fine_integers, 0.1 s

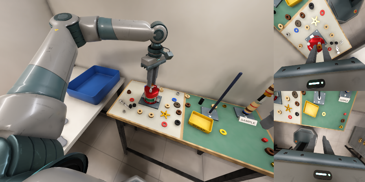R 435 -246 1047, 0 0 -100, 8 -100 0, 29. L 584 168 951, 0 0 -100, -91 42 0, 23. Base. Camera 130 36 1319, 66 33 -68, 44 -90 0
43519,-24623,104746,-31380,-1191,0,2874,58412,16798,95097,16920,-26442,-26,2262,0,0,0

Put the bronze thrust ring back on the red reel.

43507,-24622,104749,-31379,-1191,0,2874,58397,16750,94933,16928,-26454,3,0,-1,4,2
